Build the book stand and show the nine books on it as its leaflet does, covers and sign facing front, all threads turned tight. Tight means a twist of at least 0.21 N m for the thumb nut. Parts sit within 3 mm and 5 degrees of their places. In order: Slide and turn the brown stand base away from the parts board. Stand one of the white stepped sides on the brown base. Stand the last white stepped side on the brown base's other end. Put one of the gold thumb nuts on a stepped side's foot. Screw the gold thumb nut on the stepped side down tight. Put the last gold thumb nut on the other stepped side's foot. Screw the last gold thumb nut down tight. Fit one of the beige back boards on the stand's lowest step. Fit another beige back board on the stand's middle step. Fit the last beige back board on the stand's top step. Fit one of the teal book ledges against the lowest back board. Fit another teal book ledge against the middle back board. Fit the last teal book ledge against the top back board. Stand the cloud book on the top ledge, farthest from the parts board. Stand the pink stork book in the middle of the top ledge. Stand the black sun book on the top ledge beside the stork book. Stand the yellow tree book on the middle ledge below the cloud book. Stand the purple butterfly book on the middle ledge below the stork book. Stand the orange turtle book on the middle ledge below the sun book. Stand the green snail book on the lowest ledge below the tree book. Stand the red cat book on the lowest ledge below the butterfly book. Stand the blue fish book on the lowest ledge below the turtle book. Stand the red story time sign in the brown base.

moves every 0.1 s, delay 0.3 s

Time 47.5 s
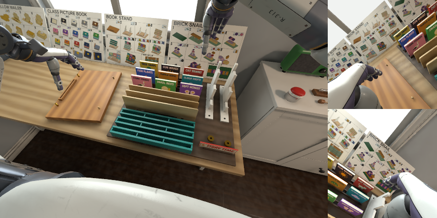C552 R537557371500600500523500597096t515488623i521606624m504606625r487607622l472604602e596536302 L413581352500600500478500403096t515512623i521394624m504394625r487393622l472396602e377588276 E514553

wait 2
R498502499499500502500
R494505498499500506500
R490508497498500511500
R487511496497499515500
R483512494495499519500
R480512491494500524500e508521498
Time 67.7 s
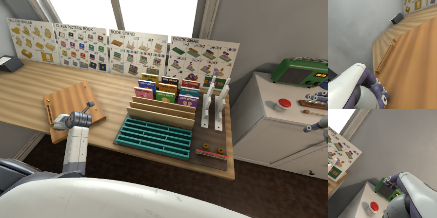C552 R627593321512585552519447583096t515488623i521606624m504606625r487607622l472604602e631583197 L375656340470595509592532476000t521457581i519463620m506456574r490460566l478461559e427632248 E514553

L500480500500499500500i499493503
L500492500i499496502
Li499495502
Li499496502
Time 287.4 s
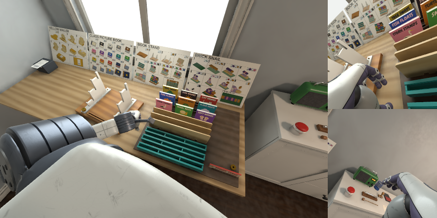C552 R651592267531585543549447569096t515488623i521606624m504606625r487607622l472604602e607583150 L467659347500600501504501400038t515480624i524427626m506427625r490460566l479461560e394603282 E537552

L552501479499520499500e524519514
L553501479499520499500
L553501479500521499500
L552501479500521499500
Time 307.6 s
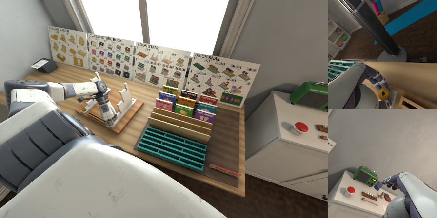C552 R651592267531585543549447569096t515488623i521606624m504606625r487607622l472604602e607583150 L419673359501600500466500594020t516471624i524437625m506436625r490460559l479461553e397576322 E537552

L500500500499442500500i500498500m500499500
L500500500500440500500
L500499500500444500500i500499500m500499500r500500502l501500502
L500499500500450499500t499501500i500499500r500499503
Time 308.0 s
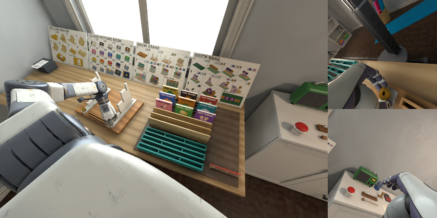C552 R651592267531585543549447569096t515488623i521606624m504606625r487607622l472604602e607583150 L420673359500600500447500585027t516475625i523433625m506433625r490460560l479461554e396575321 E537552

L501499501500454499500r500499503l500500502
L500500501500457499500r500500502l500500502
L500501500500459500500r500500502
Re500500499 L498501499500467501500t500494500i501505500m501504501r500500503l500500502e504482506
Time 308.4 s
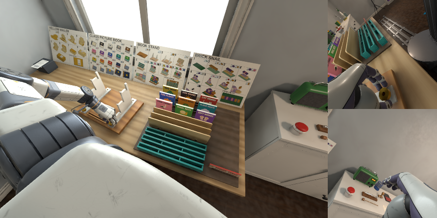C552 R651592267531585543549447569096t515488623i521606624m504606625r487607622l472604602e607583150 L420673359501600500403501525028t516475625i523432625m506432625r490460562l479461556e391562320 E537552

L498501499500486501500l500500502
L500499501501507500500t500497500i500501500m501500500
L501500500501526499500t500493498i499502499m500502498r500500499l500500499
L501500500500537499500t501487496i499505498m499504497r500500497l501500497
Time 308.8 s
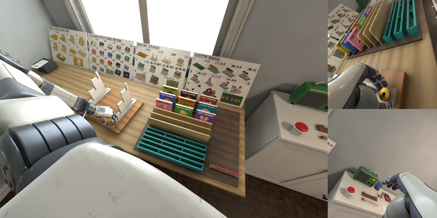C552 R651592267531585543549447569096t515488623i521606624m504606625r487607622l472604602e607583150 L419673359500600499405500470027t515474625i524433625m506433625r490460565l479461558e393551324 E537552

L501500500500543500500t500486496i499506498m499505498
L500500500500547501500t499485496m500505499r500500497l501499497
L500500500500550501500r500500497
L501500500500554501500l500500498
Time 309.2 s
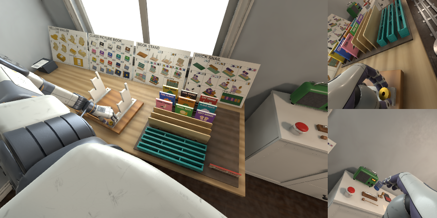C552 R651592267531585543549447569096t515488623i521606624m504606625r487607622l472604602e607583150 L420673359501600500400501496021t517471624i523436625m506435624r490459565l479461558e392555322 E537552

L501500500500558500500m500506498r499500497l500500498
L501500500500561500500t498487496m500505498l500500498
L501500500500556501500t498491498i500503500m500503499r500500499
Lt500497500i500501500m500501500r501500501l500500501
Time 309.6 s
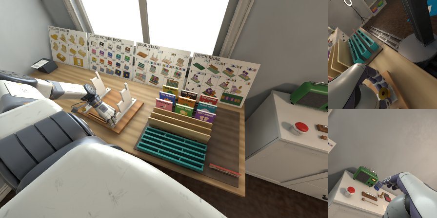C552 R651592267531585543549447569096t515488623i521606624m504606625r487607622l472604602e607583150 L419673359501600500420500559020t517470624i523436624m506435625r491460561l479460555e393568320 E537552

L501500500500503501500t500501500i500499500m500499500
L501500499499472500500t500503500i500497500m500497500
L500500499499452499500
L499500500499441499500m500499500
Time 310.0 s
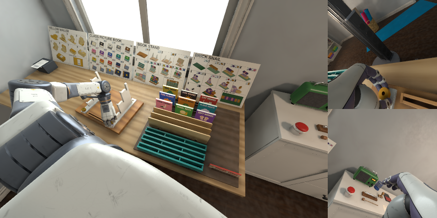C552 R651592267531585543549447569096t515488623i521606624m504606625r487607622l472604602e607583150 L419673359500600500475500597021t517471625i524436625m506435625r490460560l479460553e398576323 E537552

L499500500500440500500i500501500
L500499500500444500500t500499499
L501499500500449500500t499500500i499500500r499500502l500500502
L501499501500453499500t499501500i500499500m500499500
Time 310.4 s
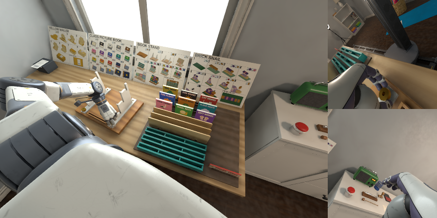C552 R651592267531585543549447569096t515488623i521606624m504606625r487607622l472604602e607583150 L420673358501600499429501571027t517475625i524433625m506432625r491460561l479460554e394571321 E537552

L500500501500457500500r500500502
L499501500500458500500r500500502l500500501
L498501499500470501500t500496499r500500503l500501503
L498501498500489501500t500491498i500502499m500503499r500500502l501500502
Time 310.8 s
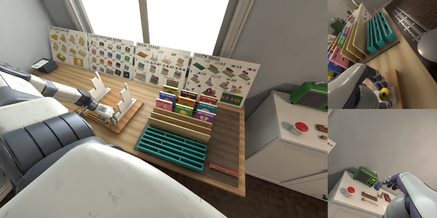C552 R651592267531585543549447569096t515488623i521606624m504606625r487607622l472604602e607583150 L420673359501600500400501507028t515475625i523434625m506432625r490460562l479460556e392557321 E537552

L500500501501512500500t500487497i499505499m500505499r500499498l501499499
L501500501501529499500t501486496i499506499m500506498r500500497l501499497
L501500501500538499500r500500497
L501500500500543500500t500486496i500505499m500504499r500500497l500500498
